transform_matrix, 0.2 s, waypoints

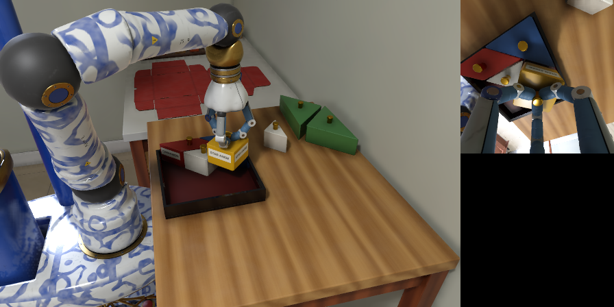R 347 5 962, 1 1 -100, 53 -85 0, 7, tips 0 -12 132, 10 6 132, -10 6 132. Base. Camera 208 -649 1384, 18 81 -56, 97 -23 -2
matrix: 0.845 0.534 0.005 0.347 0.534 -0.845 0.005 0.005 0.007 -0.002 -1.000 0.962; gripper: 0.007; thumb: 0.000 -0.012 0.132; index: 0.010 0.006 0.132; middle: -0.010 0.006 0.132
base: 0.000 0.000 0.000

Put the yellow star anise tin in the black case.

matrix: 0.845 0.535 0.005 0.347 0.535 -0.845 0.006 0.008 0.007 -0.002 -1.000 0.951; gripper: 0.000; thumb: 0.000 0.001 0.122; index: -0.009 -0.003 0.116; middle: 0.008 -0.004 0.116
